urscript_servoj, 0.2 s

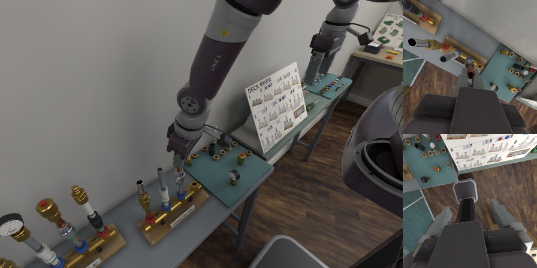R joints -13 2 18 126 0 34 13, 327 -125 383, 0 0 -100, 0 -100 0, 94. L joints 23 26 41 91 3 10 -6, 445 351 240, 21 8 -97, 34 -94 0, 14. Torso joints 945. Base. Camera 124 585 677, 54 -53 -65, -69 -72 1
servoj([-0.2349, 0.0405, 0.3186, 2.1969, -0.0004, 0.5863, 0.2351]) # right
rq_move(0) # right
servoj([0.4030, 0.4480, 0.7074, 1.5818, 0.0497, 0.1777, -0.1020]) # left
rq_move(217) # left
set_torso([0.945])
set_base([0.000, 0.000, 0.0000])

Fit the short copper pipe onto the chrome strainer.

servoj([0.4020, 0.4782, 0.7180, 1.5646, 0.0566, 0.1574, -0.1082]) # left
rq_move(255) # left
